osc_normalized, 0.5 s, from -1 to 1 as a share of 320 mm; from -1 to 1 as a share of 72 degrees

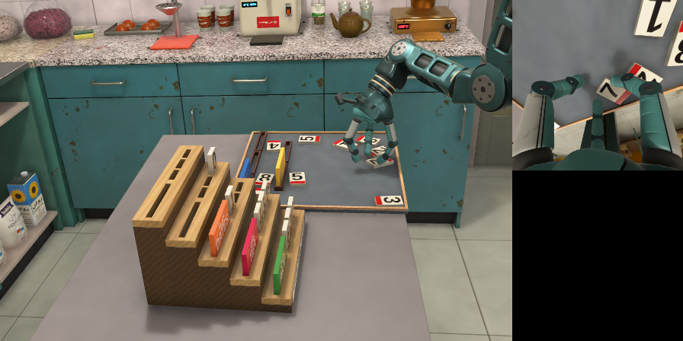R 390 -158 40, 7 6 -100, -74 -67 -9, 46, tips 0 -31 153, 27 16 152, -27 16 152. Base. Camera 179 1066 644, 34 -82 -46, -93 -35 -6

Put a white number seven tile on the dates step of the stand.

[-0.003, 0.005, -0.043, 0.000, 0.000, 0.000, 0.38, 0.000, 0.000, 0.000, 0.000, 0.000, 0.000, 0.000, 0.000, 0.000, 0.000, 0.000, 0.000]
